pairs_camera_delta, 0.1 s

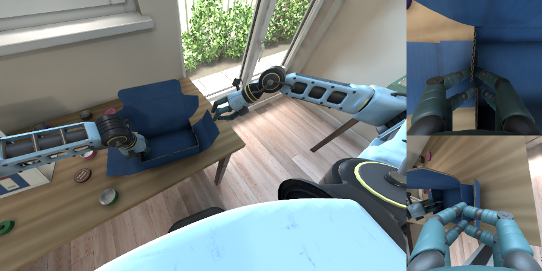R 61 -80 542, -63 37 69, 77 12 63, 0, tips 19 -20 131, 19 -9 115, -19 -9 116, -19 -20 131. L -256 64 564, -8 35 93, 95 -26 18, 0, tips 19 3 131, 19 -10 126, -19 -3 124, -19 11 131. Base. Head -20 55. Camera 536, 0 -57 -82

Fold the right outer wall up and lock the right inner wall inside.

R: position x=+17 y=+10 z=+20 rotation rx=-4.6 ry=-6.0 rz=+1.1 thumb thumb_x=+0 thumb_y=+1 thumb_z=-1 index index_x=+0 index_y=-10 index_z=-10 middle middle_x=+0 middle_y=-10 middle_z=-10 ring ring_x=+0 ring_y=+0 ring_z=+0 | L: position x=+0 y=+4 z=+5 rotation rx=+0.0 ry=-0.2 rz=+0.0 thumb thumb_x=+0 thumb_y=-12 thumb_z=-6 index index_x=+0 index_y=+14 index_z=-6 middle middle_x=+0 middle_y=+11 middle_z=-6 ring ring_x=+0 ring_y=-13 ring_z=-6 | base forward=+0 left=+0 turn_left=+0.0
